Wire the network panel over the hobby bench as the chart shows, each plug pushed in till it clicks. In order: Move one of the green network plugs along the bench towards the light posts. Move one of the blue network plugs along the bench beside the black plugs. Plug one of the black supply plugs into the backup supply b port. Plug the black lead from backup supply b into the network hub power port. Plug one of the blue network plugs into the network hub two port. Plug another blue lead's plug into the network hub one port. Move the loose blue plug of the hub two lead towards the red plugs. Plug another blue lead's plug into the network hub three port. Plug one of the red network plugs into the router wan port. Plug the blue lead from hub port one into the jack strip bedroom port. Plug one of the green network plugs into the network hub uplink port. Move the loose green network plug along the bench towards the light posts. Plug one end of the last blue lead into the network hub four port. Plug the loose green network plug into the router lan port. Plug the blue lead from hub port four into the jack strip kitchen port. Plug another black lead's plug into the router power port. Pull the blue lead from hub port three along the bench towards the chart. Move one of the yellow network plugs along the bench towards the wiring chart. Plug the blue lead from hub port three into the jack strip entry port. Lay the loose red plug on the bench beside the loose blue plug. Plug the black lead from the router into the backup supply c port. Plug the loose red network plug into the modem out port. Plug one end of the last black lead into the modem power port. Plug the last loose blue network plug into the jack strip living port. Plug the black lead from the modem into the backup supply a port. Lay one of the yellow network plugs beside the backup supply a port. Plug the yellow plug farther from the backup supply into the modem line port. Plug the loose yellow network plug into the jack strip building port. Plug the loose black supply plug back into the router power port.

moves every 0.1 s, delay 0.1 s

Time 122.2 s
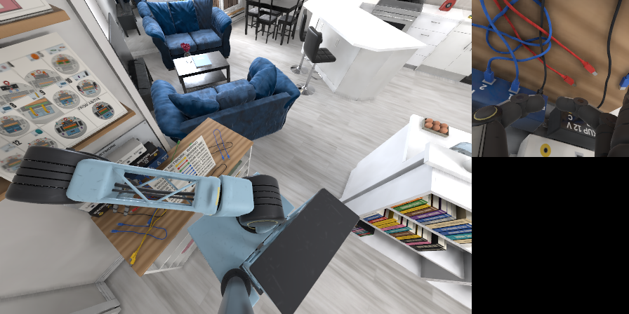C557 R335741339468593516483511402016t500479658i530624658m500519660r470625656e403577290

R512508456500469490500e500502479
R513510462500466491500e500502488
R514510466500465492500e500502493
R515509469500464493500
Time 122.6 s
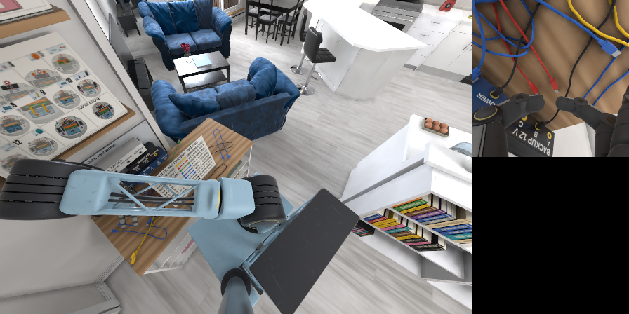C557 R340745323474597505527512404016t500479658i530624658m500519660r470624658e403577284

R516509472500463494500
R518508475499464494500
R519507478498465494500
R523507481496469494500
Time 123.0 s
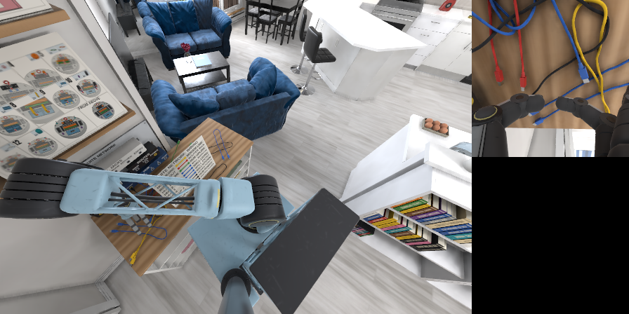C557 R349749309486599492578507438016t500479658i530624658m500519660r470624658e403578285

R528507487493474493500
R529506494491484493500
R526505500491494494500
R517506501495497496500
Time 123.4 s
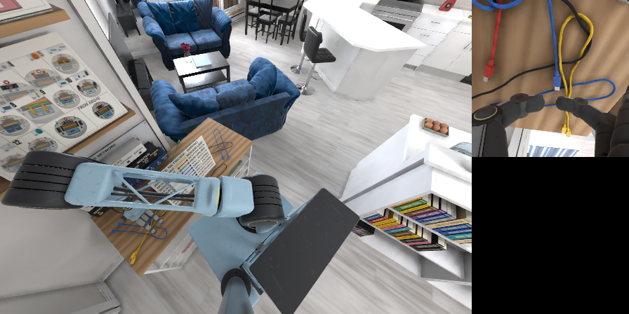C557 R361752306498598479592493461016t500479658i530624658m500519660r470624658e402579292

R507507499498497498500
R502505498500498499500
R500502500500499500500
hold
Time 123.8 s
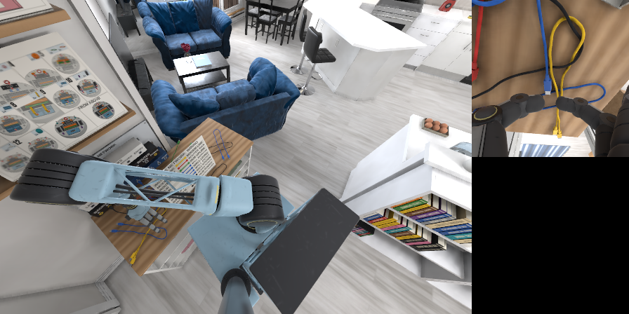C557 R363754305501597478593491464016t500479658i530624658m500519660r470624658e401581293

hold
R500504498t500499500m500501500
R500509497
R500515497
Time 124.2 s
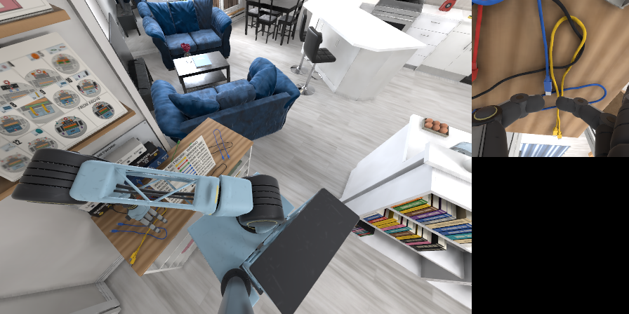C557 R362755305500597478593491464017t500479658i530624658m500519660r470624658e401582293

R499518496500499500500m500501500
R499518496
R500516498
R500511500
